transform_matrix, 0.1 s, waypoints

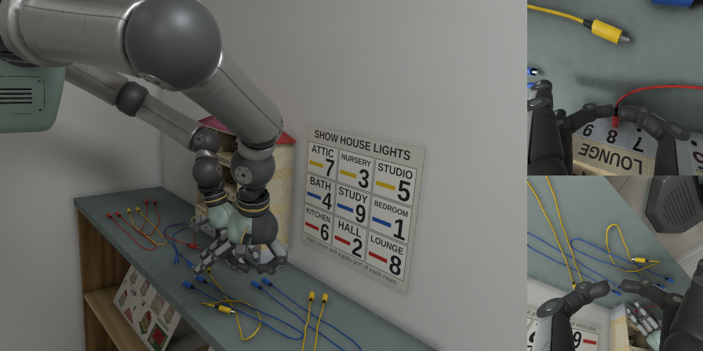R 421 -336 130, 16 21 -97, -79 61 0, 13, tips 0 -16 128, 23 103 129, 0 14 131, -23 103 129. L 536 -31 20, 23 -22 -95, -3 97 -23, 3, tips 0 12 129, 23 -88 141, 0 -8 130, -23 -78 145. Base. Camera -3 -1067 542, 50 83 -25, 86 -51 4
right matrix: -0.595 -0.789 0.156 0.421 -0.761 0.615 0.207 -0.336 -0.260 0.005 -0.966 0.130; gripper: 0.013; thumb: 0.000 -0.016 0.128; index: 0.023 0.103 0.129; middle: 0.000 0.014 0.131; ring: -0.023 0.103 0.129
left matrix: -0.972 -0.027 0.234 0.536 -0.080 0.972 -0.222 -0.031 -0.221 -0.234 -0.947 0.020; gripper: 0.003; thumb: 0.000 0.012 0.129; index: 0.023 -0.088 0.141; middle: 0.000 -0.008 0.130; ring: -0.023 -0.078 0.145
base: 0.000 0.000 0.000

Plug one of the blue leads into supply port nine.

right matrix: -0.533 -0.835 0.138 0.443 -0.805 0.551 0.220 -0.309 -0.259 0.006 -0.966 0.129; middle: 0.000 0.014 0.130
left matrix: -0.970 -0.028 0.242 0.528 -0.084 0.971 -0.223 -0.031 -0.229 -0.236 -0.944 0.028; gripper: 0.010; thumb: 0.000 0.016 0.129; index: 0.023 -0.096 0.135; middle: 0.000 -0.013 0.130; ring: -0.023 -0.091 0.138
